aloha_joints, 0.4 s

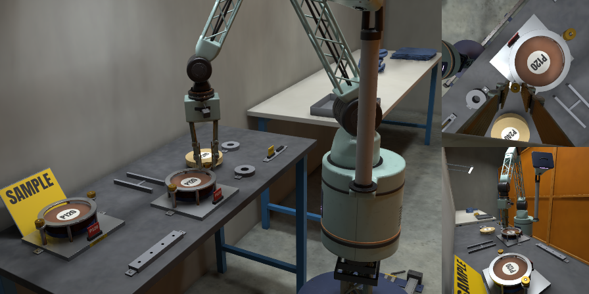R joints -24 21 131 0 28 90, 522 217 953, 0 0 -100, 91 41 0, 36. Torso joints 66. Base. Camera -128 1652 1619, 36 -86 -36, -93 -36 -6
[-0.417, 0.367, 2.281, -0.003, 0.494, 1.563, 0.20, 0.066, 0.000, 0.000, 0.000]

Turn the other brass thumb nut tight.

[-0.376, 0.367, 2.281, -0.003, 0.494, 1.523, 0.20, 0.066, 0.000, 0.000, 0.000]
